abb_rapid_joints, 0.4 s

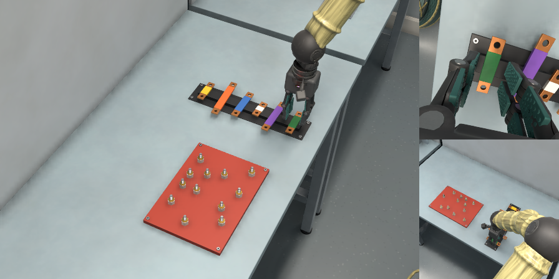R joints 126 7 27 107 -51 -33 -40, 690 -41 57, 0 0 -100, 99 12 0, 39. Torso joints 709. Base. Camera 204 1202 1289, 37 -59 -72, -83 -55 3
MoveAbsJ [125.9,6.6,26.9,107.2,-50.5,-33.4,-39.8], vmax, fine, tool0;
g_MoveTo 38.7;
Set_torso [709.3];
Set_base [0.0,0.0,0.0];

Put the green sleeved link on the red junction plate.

MoveAbsJ [125.8,6.4,26.7,107.2,-50.6,-33.0,-39.6], vmax, fine, tool0;
